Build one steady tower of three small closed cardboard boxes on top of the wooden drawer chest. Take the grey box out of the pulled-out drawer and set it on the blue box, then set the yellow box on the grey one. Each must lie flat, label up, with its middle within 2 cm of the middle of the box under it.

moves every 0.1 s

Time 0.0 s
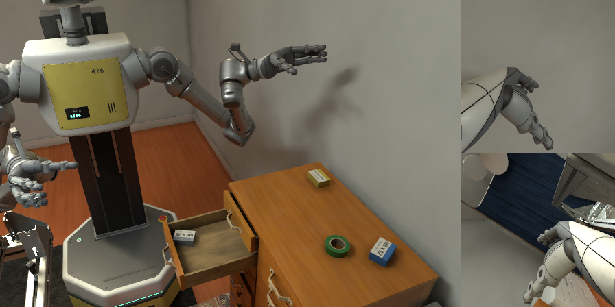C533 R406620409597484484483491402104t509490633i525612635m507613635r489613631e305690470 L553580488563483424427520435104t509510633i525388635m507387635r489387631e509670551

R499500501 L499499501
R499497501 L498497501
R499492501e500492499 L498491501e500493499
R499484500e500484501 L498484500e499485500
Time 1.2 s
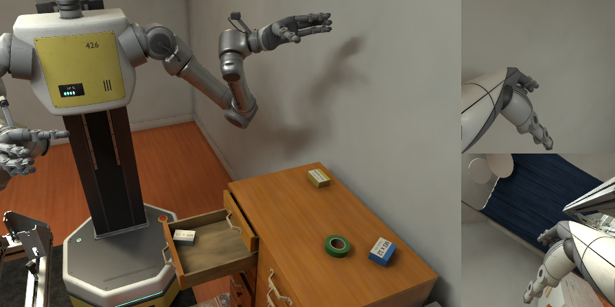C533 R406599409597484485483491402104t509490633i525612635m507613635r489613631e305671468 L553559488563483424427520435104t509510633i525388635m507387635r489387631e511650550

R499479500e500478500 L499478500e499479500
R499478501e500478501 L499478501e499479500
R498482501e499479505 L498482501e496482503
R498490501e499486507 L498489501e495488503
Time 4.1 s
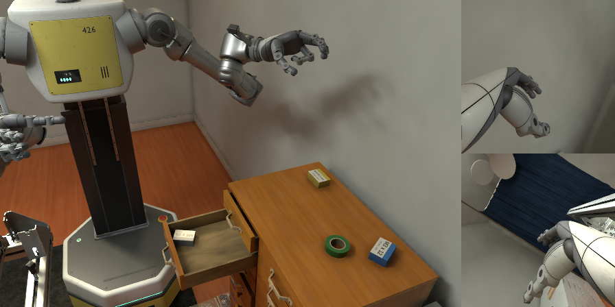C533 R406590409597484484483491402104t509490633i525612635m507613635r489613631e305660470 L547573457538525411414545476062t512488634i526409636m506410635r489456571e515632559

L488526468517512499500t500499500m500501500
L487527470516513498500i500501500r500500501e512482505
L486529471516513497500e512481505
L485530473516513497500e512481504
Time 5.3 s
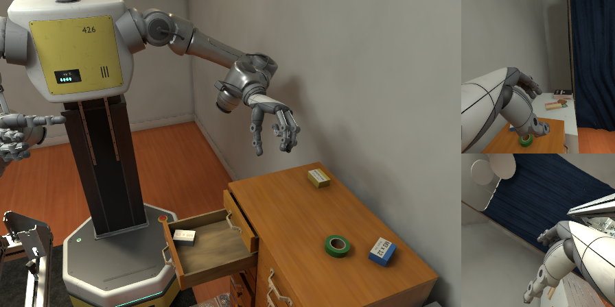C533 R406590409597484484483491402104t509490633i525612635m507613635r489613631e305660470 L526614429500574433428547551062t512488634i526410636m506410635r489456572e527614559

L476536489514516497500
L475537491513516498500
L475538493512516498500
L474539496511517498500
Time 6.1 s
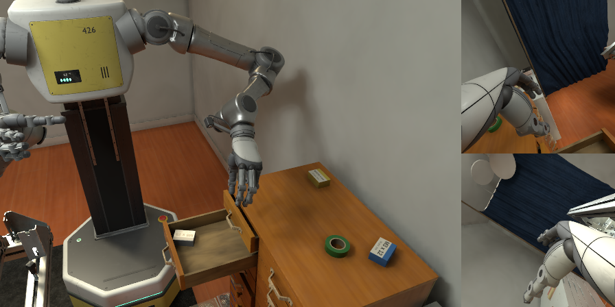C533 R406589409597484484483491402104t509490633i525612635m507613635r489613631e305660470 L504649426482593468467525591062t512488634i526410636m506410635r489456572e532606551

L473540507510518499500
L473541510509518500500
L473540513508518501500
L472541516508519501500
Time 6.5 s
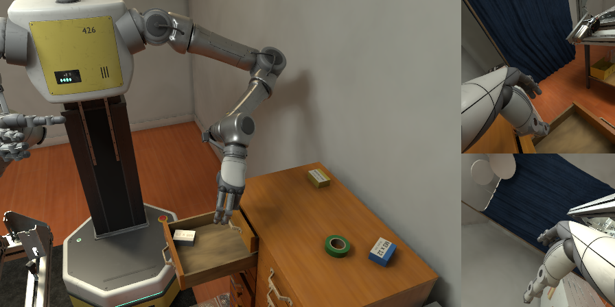C533 R406590409597484484483491402104t509490633i525612635m507613635r489613631e305660470 L493667432476596485492513599062t512488634i526410636m506410635r489456572e532605547

L473541518508519501500
L473540521507519502500
L474541525506518503500
L475540527505517503500
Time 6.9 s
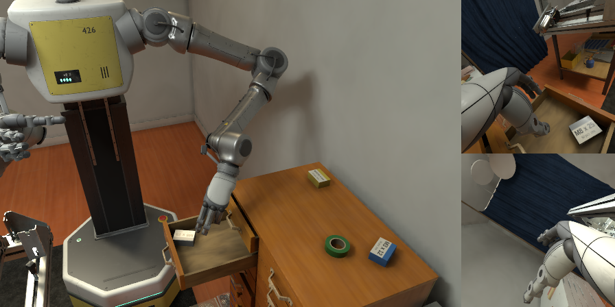C533 R406590409597484484483491402104t509490633i525612635m507613635r489613631e305660470 L482684441471596501518504598062t512488634i526410636m506410635r489456572e533604541

L475539528505516503500
L479533525504514503500
L484525520503511503500e501493480
L490515512502507502500
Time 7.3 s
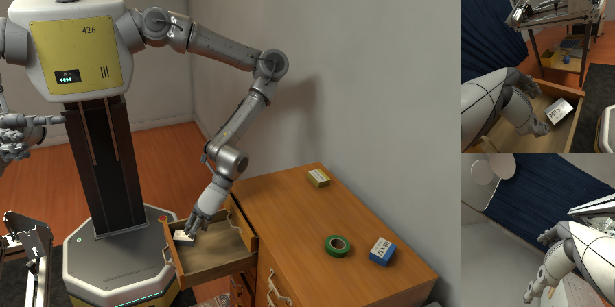C533 R406589409597484484483491402104t509490633i525612635m507613635r489613631e305660470 L475697451468594511535501594062t512488634i526410636m506410635r489456572e533603535

L494506505
L498501502501501500500
L499499501
hold
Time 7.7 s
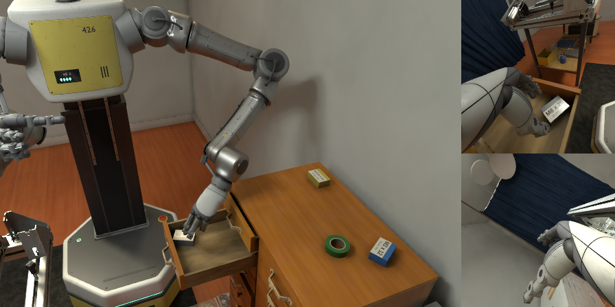C533 R406590409597484484483491402104t509490633i525612635m507613635r489613631e305660471 L474698452468594513537500593062t512488634i526410636m506410635r489456572e534602533

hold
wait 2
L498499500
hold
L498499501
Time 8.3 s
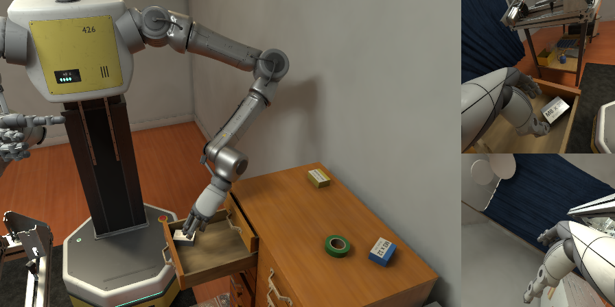C533 R406590409597484484483491402104t509490633i525612635m507613635r489613631e305660471 L474698452468594513537500593062t512488634i526410636m506410635r489456572e533602533

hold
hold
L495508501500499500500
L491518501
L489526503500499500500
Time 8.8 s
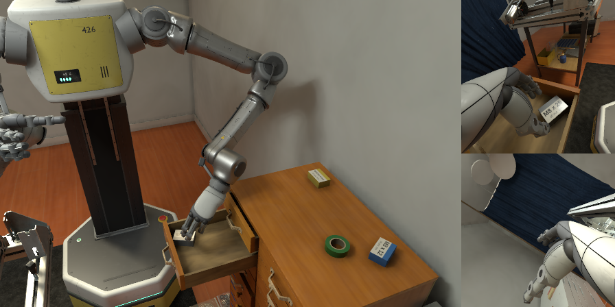C533 R406590409598484484483491402104t509490633i525612635m507613635r489613631e305660470 L472701452468594513536500593062t512488634i526410636m506410635r489456572e532606533

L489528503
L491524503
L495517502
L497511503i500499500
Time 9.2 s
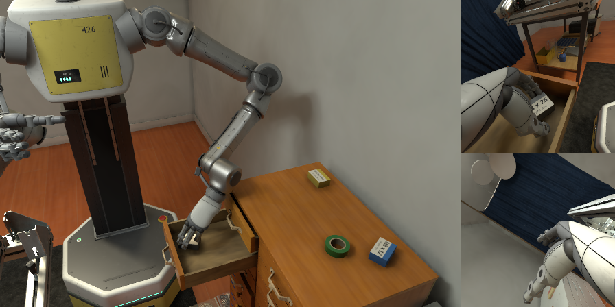C533 R406589409598484485483491402104t509490633i525612635m507613635r489613631e305660471 L469709452467594511536501593062t512488634i526410635m506410635r489456572e529614533

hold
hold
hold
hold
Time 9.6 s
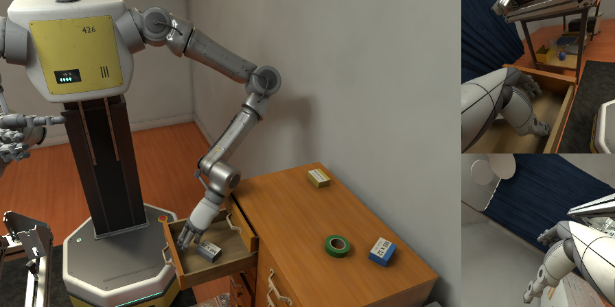C533 R406590409597484484483491402104t509490633i525612635m507613635r489613631e305660470 L468712453468594512536500593063t512488634i526410635m506410635r489456572e528615534

hold
L502491500t500498500i500501500m500501500
L504482499500500499500t500493500i500503500m500503500r500500498
L506476497498501497500t500498500i500501500m500501500r500501500
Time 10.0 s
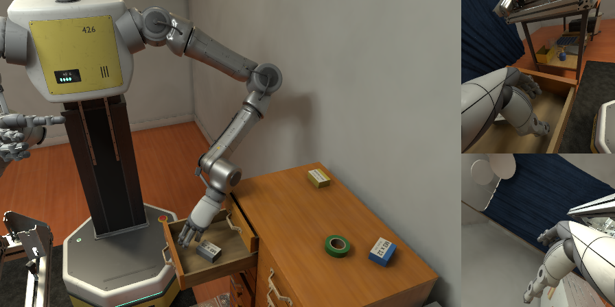C533 R406590409597484484483491402104t509490633i525612635m507613635r489613631e305660470 L469710452468594512536500593061t512487634i526410635m506410635r489456572e529613534

L507477496496503495500t500501500
L505483496494505491500r500500501
L502490498492507488500
L501494499491508486500t500501500
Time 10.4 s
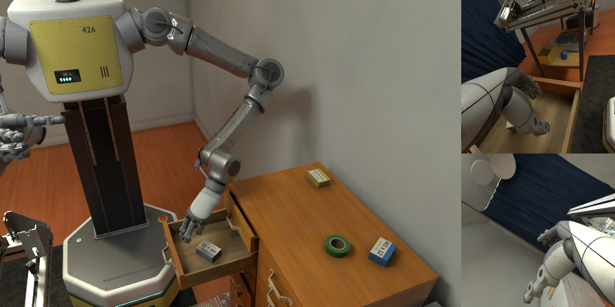C533 R406590409597484485483491402104t509490633i525612635m507613635r489613631e305660471 L472702451480598506542503591059t512487634i526411635m506411635r489457572e530611538

L501495499491508486500
L501495498491507486500
L501496498490507486500
L502496499490508486500
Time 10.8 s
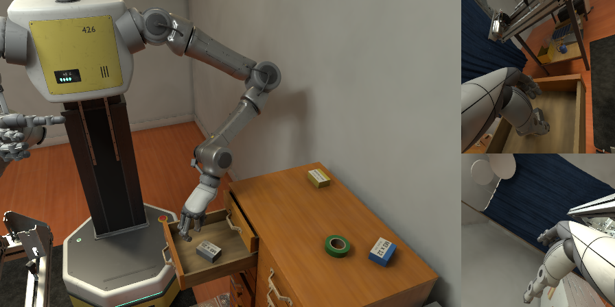C533 R406590409598484485483491402104t509490633i525612635m507613635r489613631e305660470 L474700449498600496551505586060t512487634i526411635m506411635r489457572e528616542

L502497499490508486500
L501496498491508486500
L501497499491507486500
L502497498491507486500
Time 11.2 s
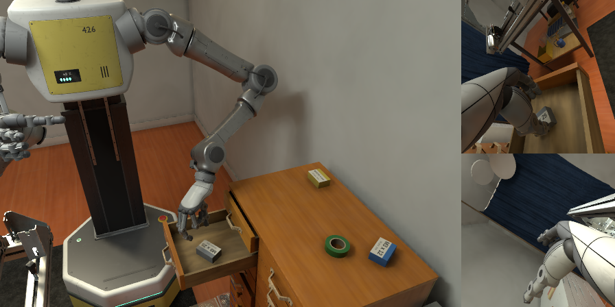C533 R406589409598484485483491402104t509490633i525612635m507613635r489613631e305660470 L476699448516597482561505579060t512487634i526411635m506411635r489457572e526619546

L502498499491508486500
L502497499491508487500
L502497499491507488500
L501498499493505490500
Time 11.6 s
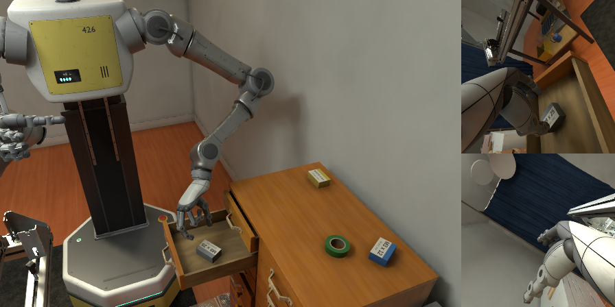C533 R406590409598484485483491402104t509490633i525612635m507613635r489613631e305660470 L478697446533588465571501570060t512487634i526411635m506411635r489457572e523623550

L500499500495503493500
L500499500
L500499500499501499500
L500499500
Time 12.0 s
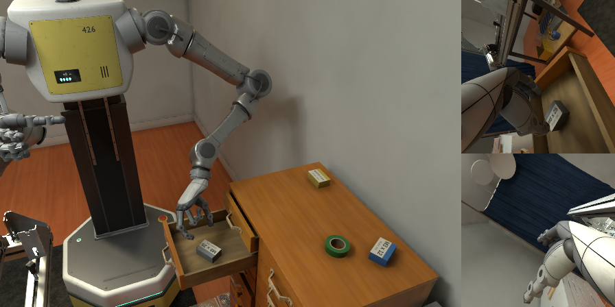C533 R406589409597484484483491402104t509490633i525612635m507613635r489613631e305660470 L478697446537584460573500568060t512487634i526411635m506411635r489457572e522625551

hold
L499500501
hold
L499500501
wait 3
L502506498
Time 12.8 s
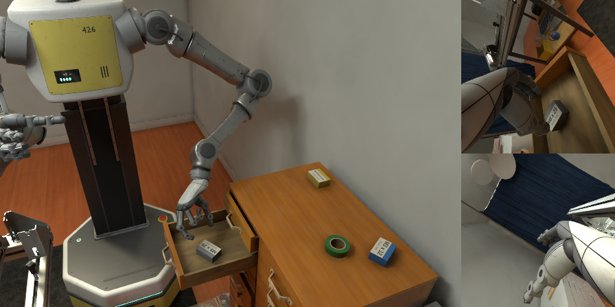C533 R406590409597484484483491402104t509490633i525612635m507613635r489613631e305660470 L478697446537584460573500568060t512487634i526411635m506411635r489457572e522625551

L505513495
L508521491500499500500
L510525489
L509524490
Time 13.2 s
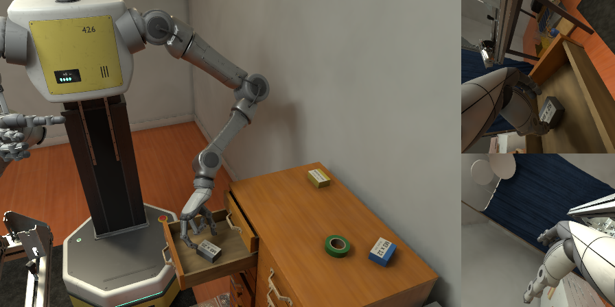C533 R406590409597484484483491402104t509490633i525612635m507613635r489613631e305660470 L481705443537584461573500569060t512487634i526411635m506411635r489457572e519629550

L507520493
L504515496
L502510497
L501505499
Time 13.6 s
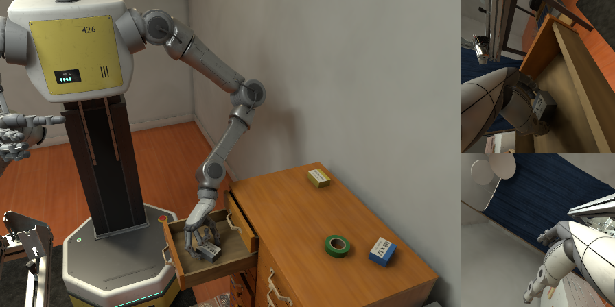C533 R406589409598484484483491402104t509490633i525612635m507613635r489613631e305660470 L484712440537584460573500569060t512487634i526411635m506411635r489457572e516633548

hold
hold
hold
L497492503
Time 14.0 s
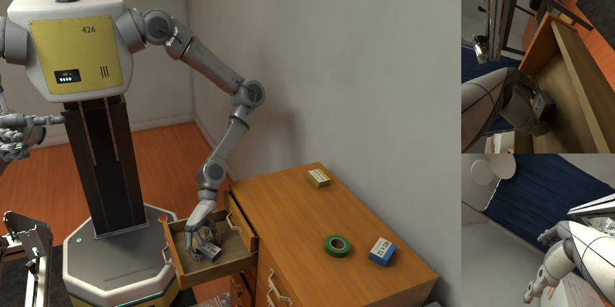C533 R406590409597484484483491402104t509490633i525612635m507613635r489613631e305660470 L484712440537584460573500569060t512487634i525411635m506411635r489457572e516633548

L494483505e509489500
L491474509e513484502
L490469511
L490471511
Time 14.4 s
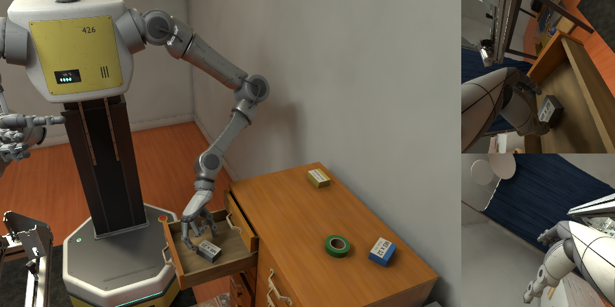C533 R406590409597484484483491402104t509490633i525612635m507613635r489613631e305660470 L481703443537584460573500569060t512487634i526411635m506411635r489457572e520628550

L492478509
L495489505
L498496502
hold
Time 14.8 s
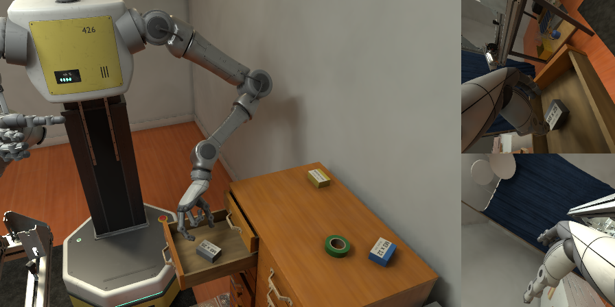C533 R406590409597484484483491402104t509490633i525612635m507613635r489613631e305660470 L479697445537584460573500569060t512487634i526411635m506411635r489457572e522625551

hold
L501505498
L504512494
L507520491
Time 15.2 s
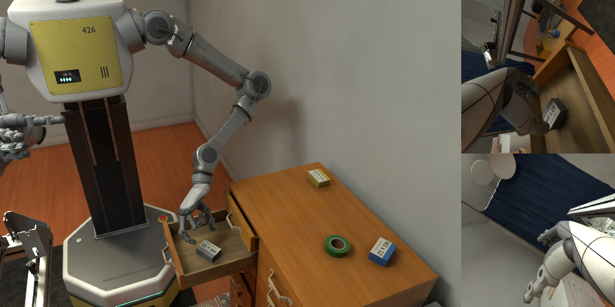C533 R406589409597484484483491402104t509490633i525612635m507613635r489613631e305660470 L480700444537584460573500569060t512487634i526411635m506411635r489457572e521626550

L509525491
L508524492
L506520494
L504515496
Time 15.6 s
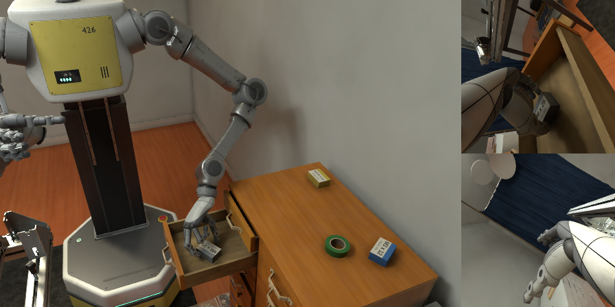C533 R406590409598484484483491402104t509490633i525612635m507613635r489613631e305660470 L483710440537584460573500569060t512487634i526411635m506411635r489457572e518631548

L502511497
hold
L500501500
hold
hold
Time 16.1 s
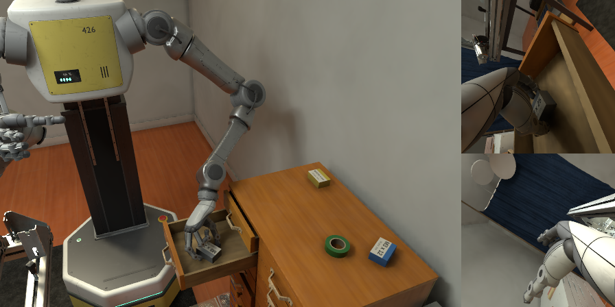C533 R406589409597484484483491402104t509490633i525612635m507613635r489613631e305660470 L484712440537584460573500569060t512487634i525411635m506411635r489457572e516633547

L498492503
L495483505
L491473509
L489469511
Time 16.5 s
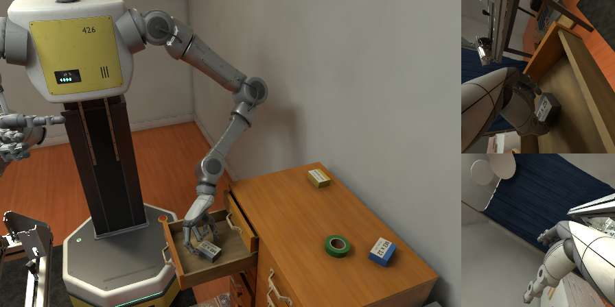C533 R406590409597484484483491402104t509490633i525612635m507613635r489613631e305660470 L482706442537584460573500569060t512487634i526411635m506411635r489457572e519630549

L489472511
L491479509
L495488505
hold
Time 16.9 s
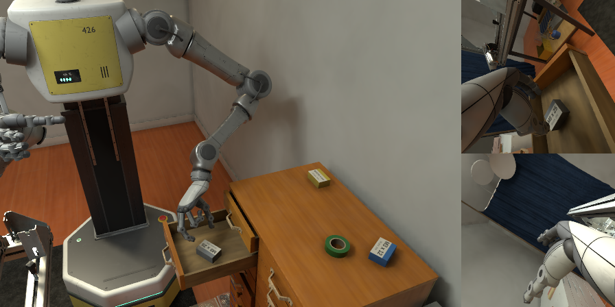C533 R406589409597484484483491402104t509490633i525612635m507613635r489613631e305660470 L479698445537584460573500569060t512487634i526411635m506411635r489457572e522625551

hold
hold
L501505498
L504512495
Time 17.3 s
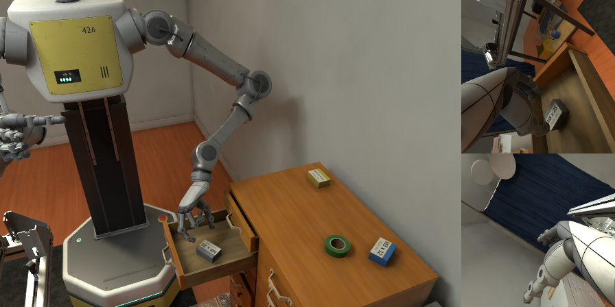C533 R406589409597484484483491402104t509490633i525612635m507613635r489613631e305660470 L479699445537584460573500569060t512487634i526411635m506411635r489457572e522625550

L507521493
L508525491
L508524492
L506519494
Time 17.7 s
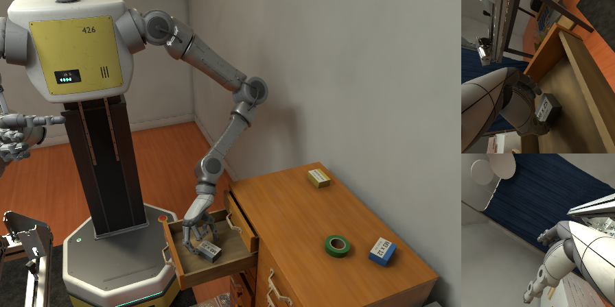C533 R406590409598484484483491402104t509490633i525612635m507613635r489613631e305660470 L483709441537584461573500569060t512487634i526411635m506411635r489457572e518630548

L504514496
L502510497
L502505498
hold
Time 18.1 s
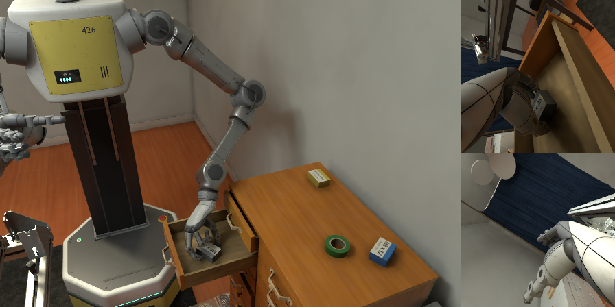C533 R406589409597484484483491402104t509490633i525612635m507613635r489613631e305660470 L484712440537584460573500569060t512487634i526411635m506411635r489457572e516633548

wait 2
Lt501497500i500504500m500504500
Lt501495500i500505500m500505500
Li500505500m500505500
Lt501496500i500505500m500505500
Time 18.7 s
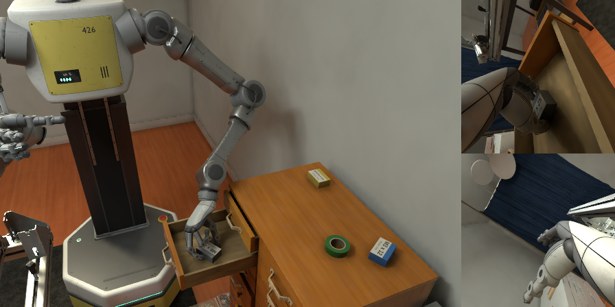C533 R406590409597484484483491402104t509490633i525612635m507613635r489613631e305660470 L484712440537584460573500569053t513484634i525415635m506415635r489457572e516633548

L499500501t501496500i500505500m500505500
Lt501496500i500505500m500505500
Lt501496500i500505500m501505500
Lt500501500i501500500m501505500
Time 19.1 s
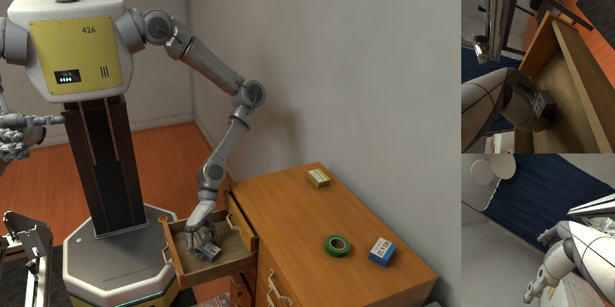C533 R406589409597484484483491402104t509490633i525612635m507613635r489613631e305660470 L484712440537584460573500569043t514480634i525419635m507422635r489457572e516633548

Lt500499500i500501500m500501500
Lt501493499i500503500m500502499r500500499
Lt501486498i500505499m499504498r500500497
Lt501484497i500507499m500506498r500500497
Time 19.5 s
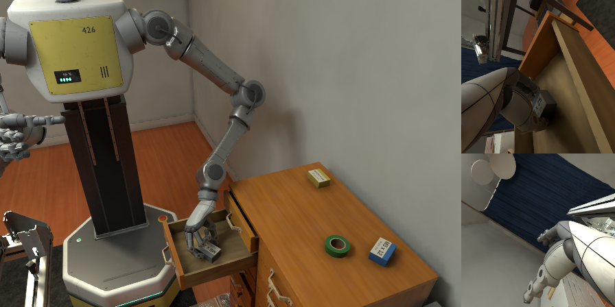C533 R406590409597484484483491402104t509490633i525612635m507613635r489613631e305660470 L484712440537584460573500569041t514479634i525420636m507422635r489456570e516633548

L500495500t501486498m500507498r500500497
L500486500t501486498i499509499m500508498r500500497
L500473500t501486498r500500497
L499460501t501488498i499506499m499507498r500500497e521472494
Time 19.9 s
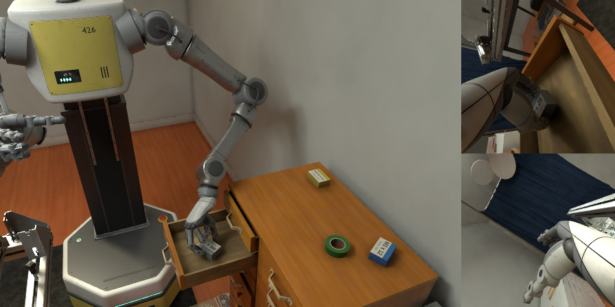C533 R406590409597484484483491402104t509490633i525612635m507613635r489613631e305660470 L484707440537584460573500569040t514479634i525421636m507423635r489456566e519630547

L498449500500499500500t501485497i500506499r500499497
L499444500500497500500t501484497i500507499r500499497
L499442499500493500500t501485497r500499497
L499442499500489500500t501485497
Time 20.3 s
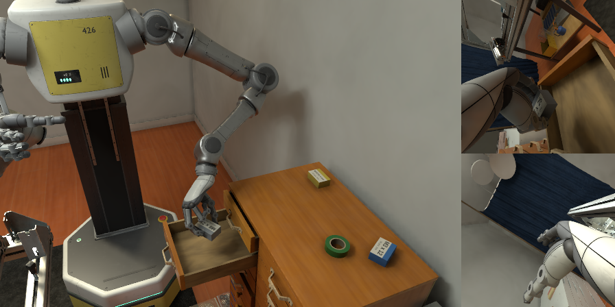C533 R406590409597484484483491402104t509490633i525612635m507613635r489613631e305660470 L484688440538584461571500571040t514478634i526421636m507423635r489455563e527617546

L504444497500486500500t501485497r500499498
L515448494500485499500t501485497r500498499
L528459490500485499500t501485497
L541474487500485499500t501485497e509478494
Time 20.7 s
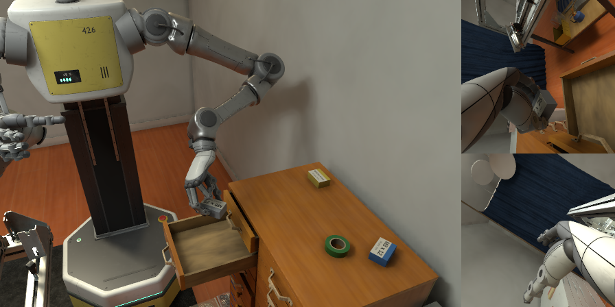C533 R406589409597484484483491402104t509490633i525612635m507613635r489613631e305660470 L490665438546584471553500585040t514478634i526421636m507423635r489453560e532608543

L550486484500485500500t501485497e507481495
L553493483500485500500t501485497e504489495
L554497484500485500500t501485497e502494494
L553499484499485499500t501485497e502495492
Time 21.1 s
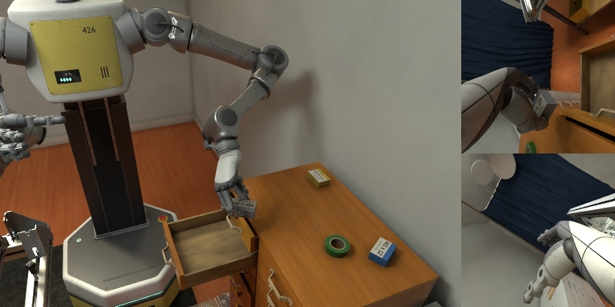C533 R406590409597484484483491402104t509490633i525612635m507613635r489613631e305660470 L512662431550584482534500594040t514478634i526421636m507423635r489453561e534602541

L553499483499485499500t501485497e501498489
L553499483500486499500t501485497i499507498
L553498483500485499500t501485497
L554498483499485499500t501485497
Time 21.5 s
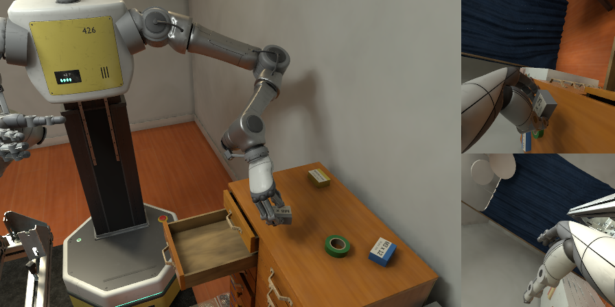C533 R406589409598484484483491402104t509490633i525612635m507613635r489613631e305660470 L535662424553584493514499599040t514478634i526421635m507423635r489453561e534601536

L553498483499485499500t501485497
L553498483500485499500t501485497
L553498483500485499500t501485497
L554499482500485499500t501485497
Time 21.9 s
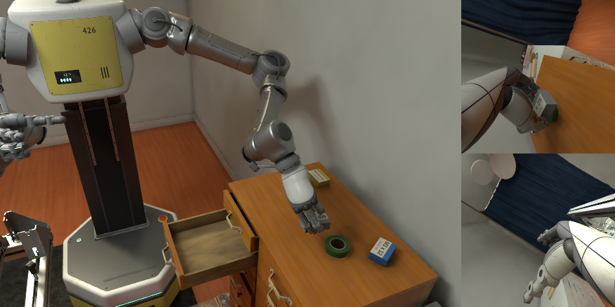C533 R406589409597484484483491402104t509490633i525612635m507613635r489613631e305660470 L558661418554584505492499600040t514478634i526421635m507423635r489453561e533602527

L552499483499486499500t501485497e493503467
L550498484499486499500t501485497
L543498487500488499500t501485497
L532498489500491499500t501485497
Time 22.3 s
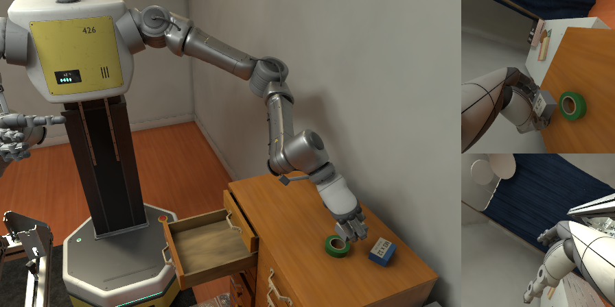C533 R406590409597484484483491402104t509490633i525612635m507613635r489613631e305660470 L579661412551584515472499596040t514478634i526421635m507423635r489453561e530603514

L519498493t501485497
L507499498499498499500t501485497
L501499501t501485497
L499499501500500499500t501485497
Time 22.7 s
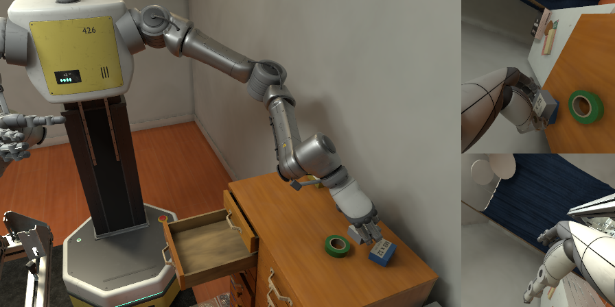C533 R406589409597484484483491402104t509490633i525612635m507613635r489613631e305660470 L584661410551584517467500595040t514478634i526421635m507423635r489453561e528603509

Lt501485497i499507499
Lt501485497
Lt501485497
Lt501485497
Lt501485497
Lt501485497
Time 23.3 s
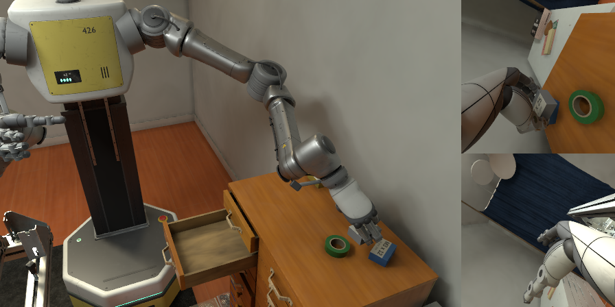C533 R406590409597484484483491402104t509490633i525612635m507613635r489613631e305660470 L584661410551584517468500595040t514478634i525421635m506423635r489453561e528604509

L498498500t501485497
Lt501485497
Lt501485497
L500498501t501485497
L506500500t501485497
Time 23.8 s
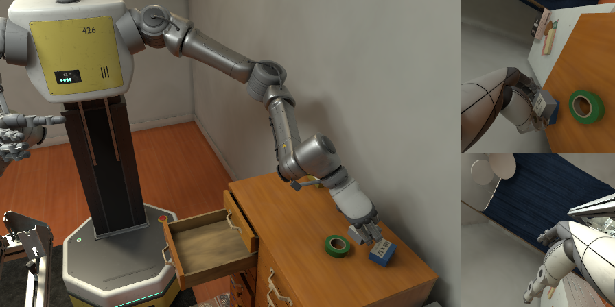C533 R406590409598484484483491402104t509490633i525612635m507613635r489613631e305660470 L584661410551584517468500595040t514478634i525421635m506423635r489453561e528604509

L514502498500499500500t501485497
L523506496500498500500t501485497
L528509495500498499500t501485497
L524512496t501485497
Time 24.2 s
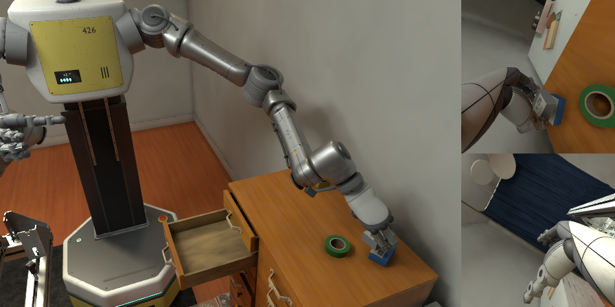C533 R406590409597484484483491402104t509490633i525612635m507613635r489613631e305660470 L594665408551584519465500594040t514478634i525421635m506423635r489453561e525604502

L516513498t501485497
L507511500t501485497
L501508500t501485497
L499504500t501485497
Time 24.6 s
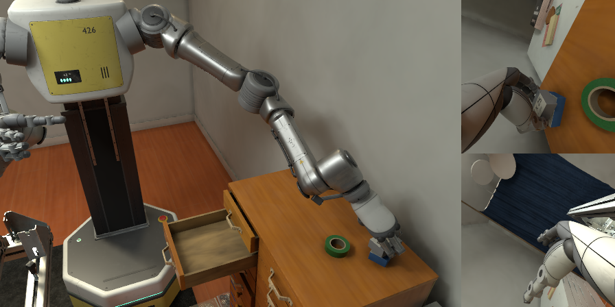C533 R406589409597484484483491402104t509490633i525612635m507613635r489613631e305660470 L598670407551584519465500594040t514478634i525421635m506423635r489453561e521606496

L498501500t501485497
Lt501485497
Lt501485497
Lt501485497
Lt501485497
Lt500492499i500504500m500503500
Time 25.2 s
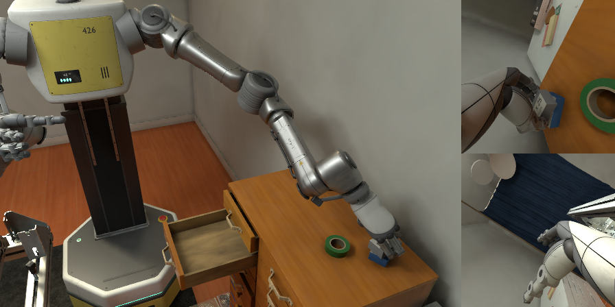C533 R406590409598484484483491402104t509490633i525612635m507613635r489613631e305660470 L598670407551584519466500594040t514478634i525421635m506423635r489453561e521607496

Lt500499500i500501500m500501500
L499497501t500501500i500499500m500499500
L499496501
L497491501t500501500i500499500m500499500
